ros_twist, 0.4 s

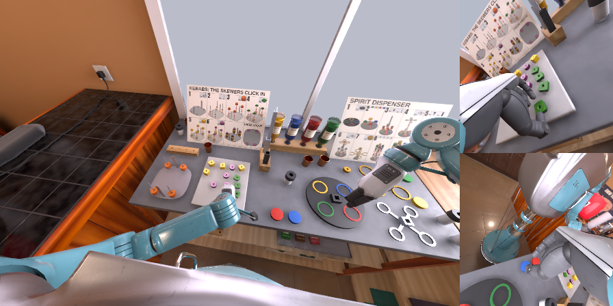R 347 -313 202, 0 0 -100, -59 81 0, 10, tips 15 29 124, 16 65 125, 6 44 74. L 367 52 20, 0 0 -100, -98 -18 0, 21, tips 17 -22 106, 17 -72 108, 6 -44 74. Base. Head 9 49. Camera 111 12 621, 65 10 -75, 15 -99 0

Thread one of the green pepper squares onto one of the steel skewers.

right_twist: {linear: {x: 0.000, y: 0.000, z: 0.000}, angular: {x: 0.00, y: 0.00, z: 0.00}}
right_gripper: {position: 0.010}
right_thumb: {thumb_x: 0.000, thumb_y: 0.000, thumb_z: 0.000}
right_index: {index_x: 0.000, index_y: 0.000, index_z: 0.000}
right_middle: {middle_x: 0.000, middle_y: 0.000, middle_z: 0.000}
left_twist: {linear: {x: -0.001, y: -0.001, z: -0.027}, angular: {x: -0.01, y: 0.00, z: -0.01}}
left_gripper: {position: 0.013}
left_thumb: {thumb_x: 0.001, thumb_y: -0.009, thumb_z: 0.000}
left_index: {index_x: 0.002, index_y: 0.016, index_z: 0.000}
left_middle: {middle_x: 0.000, middle_y: 0.000, middle_z: 0.000}
cmd_vel: {linear: {x: 0.000, y: 0.000}, angular: {z: 0.000}}
head: {pan: 0.00, tilt: 0.00}
